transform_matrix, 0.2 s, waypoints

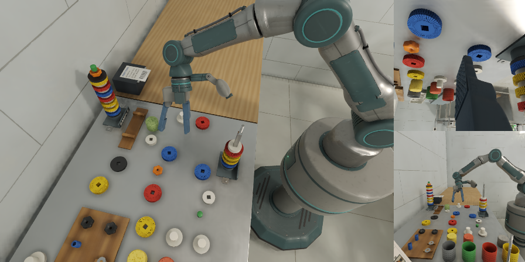R 578 233 109, -34 51 -79, -91 -38 15, 72. Camera 384 591 714, 21 -51 -83, -90 -44 4
matrix: 0.222 -0.913 -0.343 0.578 -0.773 -0.379 0.509 0.233 -0.595 0.152 -0.789 0.109; gripper: 0.072

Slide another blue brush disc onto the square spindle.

matrix: 0.298 -0.899 -0.319 0.598 -0.761 -0.426 0.489 0.235 -0.576 0.097 -0.812 0.085
